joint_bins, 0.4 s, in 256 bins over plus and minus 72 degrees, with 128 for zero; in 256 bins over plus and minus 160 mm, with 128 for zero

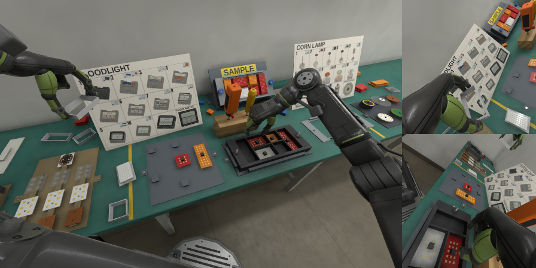R joints 68 24 -51 67 96 -95 -68, 523 -102 78, -2 2 -100, -29 96 3, 27, tips 15 18 124, 15 75 125, 6 44 73, -10 41 64, -22 40 56. L joints 25 81 22 125 88 -103 32, 341 383 273, -1 0 -100, -100 0 1, 74, tips 15 -3 125, 23 -92 126, 6 -92 125, -10 -43 56, -22 -42 51. Torso joints 344. Base. Head 12 48. Camera 99 18 506, 65 14 -74, 21 -98 0

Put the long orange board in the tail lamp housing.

121 132 128 156 115 147 171 71 128 128 128 128 128 128 128 128 128 128 128 129 128 128 128 128 128 128 128 128 128 128 157 128 128 128 128 128 128 128 128 128 128 128 128 128 128 128 128 128 128 128 128 128
